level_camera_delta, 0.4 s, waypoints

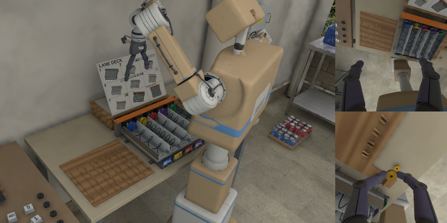R 411 1001 1616, 0 100 0, 97 0 -23, 19, tips 0 -17 145, 0 18 146. L -76 611 1216, 0 100 0, 52 0 85, 126, tips 0 75 146, 0 -74 147. Base. Camera 1105, 5 55 83, 100 -9 0

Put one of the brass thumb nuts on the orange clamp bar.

R415483532500443500485t500519492i500470486 L501499500500500500500 B500500499
